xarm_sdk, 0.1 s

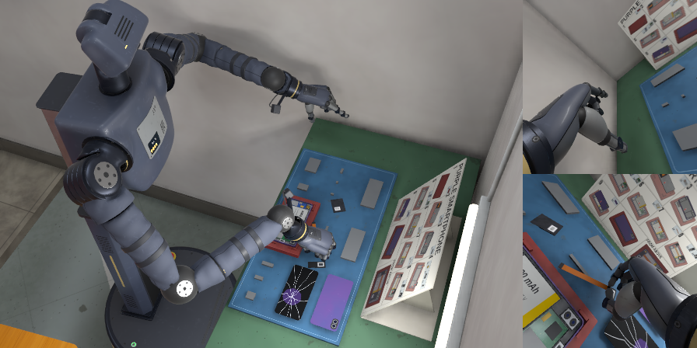R 567 -32 35, 0 0 -100, 97 24 0, 0, tips 18 36 106, 18 57 108, 7 44 68, -10 41 61, -21 40 55. L 510 391 151, 40 12 -91, -92 2 -40, 71, tips 15 11 123, 15 -105 124, 6 -44 74, -10 -40 66, -21 -39 59. Camera 719 -955 1548, -20 60 -78, 96 26 -5
right.set_servo_cartesian([566.9, -31.8, 34.7, -179.8, -0.2, 103.7])
right.set_gripper_position(0)
right.move_thumb(17.7, 36.0, 106.3)
right.move_index(18.5, 56.6, 108.2)
right.move_middle(6.6, 43.6, 68.3)
right.move_ring(-9.5, 41.3, 60.9)
right.move_little(-21.4, 40.0, 54.8)
left.set_servo_cartesian([509.6, 391.4, 151.3, -156.1, 6.9, -87.9])
left.set_gripper_position(627)
left.move_thumb(14.7, 11.4, 123.1)
left.move_index(15.2, -105.2, 123.9)
left.move_middle(6.1, -43.7, 74.0)
left.move_ring(-9.8, -40.2, 65.8)
left.move_little(-21.3, -39.1, 59.3)

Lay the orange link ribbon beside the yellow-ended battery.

right.set_servo_cartesian([566.7, -28.7, 54.6, -180.2, -3.7, 102.7])
right.move_thumb(17.7, 38.0, 105.2)
right.move_index(18.5, 55.3, 107.2)
right.move_middle(6.5, 43.6, 68.7)
right.move_ring(-9.6, 41.4, 60.9)
right.move_little(-20.9, 40.2, 55.5)
left.set_servo_cartesian([513.4, 372.9, 155.0, -156.6, -0.7, -87.4])
left.set_gripper_position(445)
left.move_thumb(15.7, -4.6, 122.1)
left.move_index(15.2, -94.2, 125.9)
left.move_middle(6.1, -43.7, 73.9)
left.move_ring(-9.9, -40.2, 65.9)
left.move_little(-21.2, -39.2, 59.5)
